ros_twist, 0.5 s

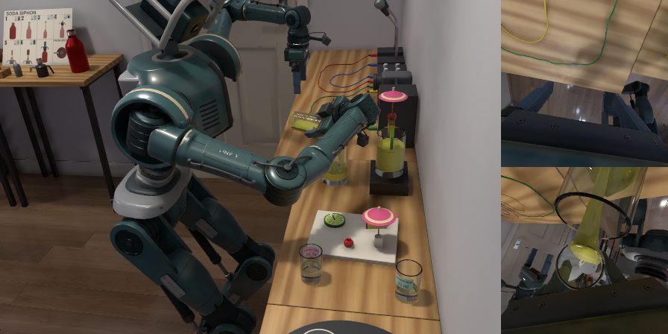R 361 128 158, -65 59 -48, -35 -79 -50, 55. L 281 390 182, 0 0 -100, 0 -100 0, 110. Base. Camera 531 -1125 742, -24 84 -49, 97 23 -8

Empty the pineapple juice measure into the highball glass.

right_twist: {linear: {x: 0.009, y: -0.005, z: 0.015}, angular: {x: 0.14, y: 0.32, z: 0.00}}
right_gripper: {position: 0.044}
left_twist: {linear: {x: 0.000, y: 0.000, z: 0.000}, angular: {x: 0.00, y: 0.00, z: 0.00}}
left_gripper: {position: 0.110}
cmd_vel: {linear: {x: 0.000, y: 0.000}, angular: {z: 0.000}}
